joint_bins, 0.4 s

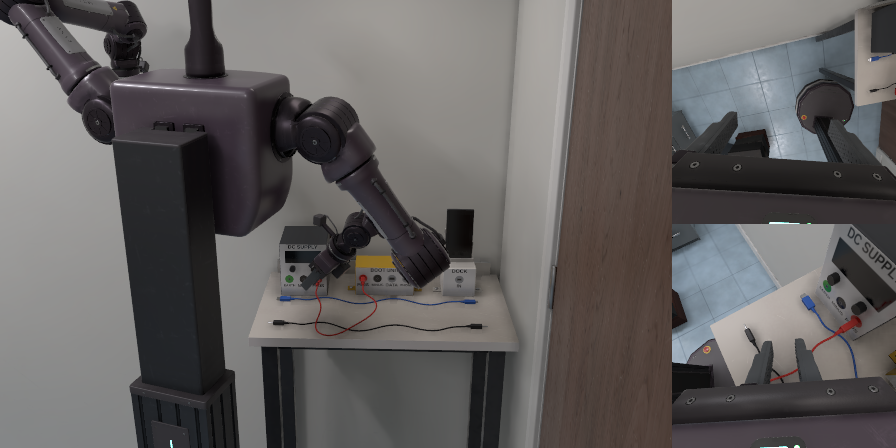R joints 9 35 -33 101 -62 -21 23, 394 -47 100, 10 63 -77, 99 -15 0, 26. L joints 4 138 -4 116 -66 43 122, 374 414 452, 0 0 -100, 0 -100 0, 110. Torso joints 866. Base. Camera -1119 -699 874, 87 34 -35, 35 -94 -1

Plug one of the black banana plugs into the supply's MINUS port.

150 117 105 106 103 140 96 60 128 128 128 128 128 128 128 255 128 128 128 128
